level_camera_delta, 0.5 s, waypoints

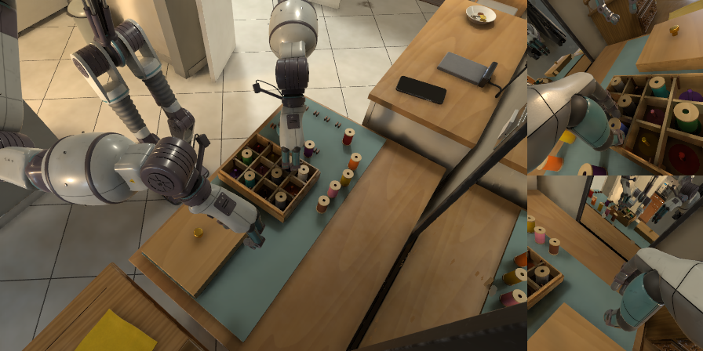R -66 717 290, -1 100 1, 89 1 -46, 42, tips 21 27 153, 30 89 154, 6 89 154. L 61 821 563, -2 100 -6, -13 5 99, 24, tips 21 -36 153, 30 -80 155, 6 -80 156. Camera 899, -1 85 52, 100 1 0

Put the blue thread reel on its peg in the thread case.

R500500501500499500501t500500500i500500500m500500500 L500498500501500501499t499499500i500500499m500501499
